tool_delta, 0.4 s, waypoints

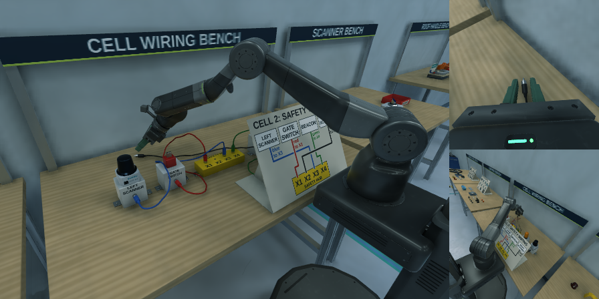R -341 499 870, -71 71 0, -1 0 100, 24. Base. Camera 553, 1 51 86, 100 -2 0

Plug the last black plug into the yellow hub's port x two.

R473500524503500498501 B500499500
